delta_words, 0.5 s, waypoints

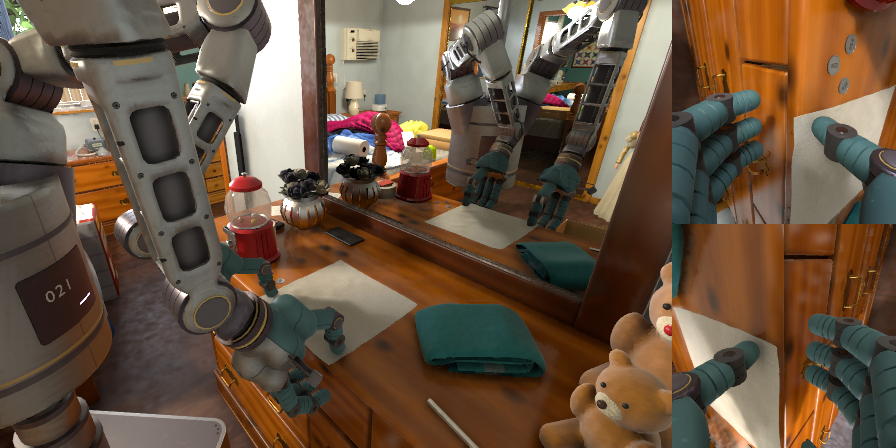R -34 565 542, 43 80 42, -60 60 -52, 58, tips 0 -46 232, 37 41 235, 0 41 234, -37 41 234. L -206 567 736, 43 80 42, 60 -60 53, 63, tips 0 50 233, 37 -41 235, 0 -41 235, -37 -41 235. Camera 562, 0 42 91, 100 1 0

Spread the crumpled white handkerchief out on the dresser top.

R left 13 down 2 near 11 tipaway 0 close 15t500505499i500500500m500500500r500500500 L left 14 down 4 near 12 tipnear 1 tipleft 1 close 17t500486498i500500500m500500500r500500500
